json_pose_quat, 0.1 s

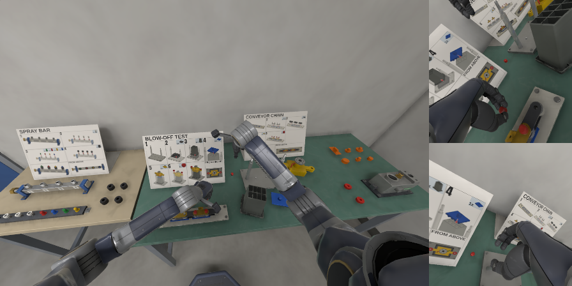R 577 -166 236, 0 0 -100, 94 -33 0, 26, tips 15 26 124, 24 67 126, 6 67 125, -10 41 66, -22 39 59. L 444 -8 80, 2 -1 -100, -88 48 -2, 7, tips 15 -36 124, 23 -56 125, 6 -59 126, -10 -43 56, -22 -42 51. Base. Camera 117 -10 735, 73 -8 -68, -11 -99 0
{"right": {"position": [0.577, -0.166, 0.236], "rotation": [0.002, -0.815, -0.580, 0.000], "gripper": 0.026, "thumb": [0.015, 0.026, 0.124], "index": [0.024, 0.067, 0.126], "middle": [0.006, 0.067, 0.125], "ring": [-0.010, 0.041, 0.066], "little": [-0.022, 0.039, 0.059]}, "left": {"position": [0.444, -0.008, 0.080], "rotation": [0.004, -0.508, 0.861, -0.008], "gripper": 0.007, "thumb": [0.015, -0.036, 0.124], "index": [0.023, -0.056, 0.125], "middle": [0.006, -0.059, 0.126], "ring": [-0.010, -0.043, 0.056], "little": [-0.022, -0.042, 0.051]}, "base": [0.000, 0.000, 0.000]}

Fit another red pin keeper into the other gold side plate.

{"right": {"position": [0.577, -0.165, 0.237], "index": [0.024, 0.067, 0.125], "little": [-0.021, 0.039, 0.059]}, "left": {"position": [0.422, 0.039, 0.084], "rotation": [0.003, -0.534, 0.845, -0.002], "gripper": 0.000, "thumb": [0.016, -0.047, 0.120], "index": [0.023, -0.051, 0.124], "middle": [0.006, -0.052, 0.123], "ring": [-0.010, -0.044, 0.056], "little": [-0.021, -0.041, 0.052]}}
